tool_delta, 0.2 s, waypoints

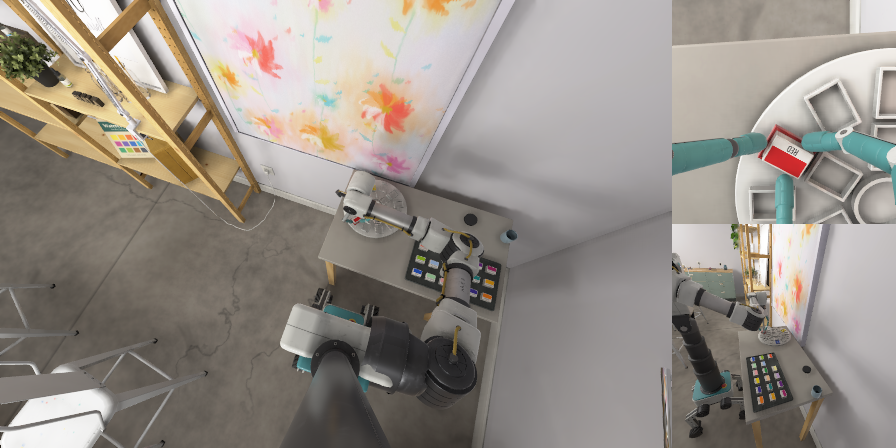R 82 1091 447, 0 100 0, 81 0 59, 34, tips 0 -23 199, 20 12 199, -20 12 199. Base. Camera 1128, 0 93 36, 100 0 0

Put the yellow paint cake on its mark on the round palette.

R490503486500500500501i500500500m500500500 B500500500
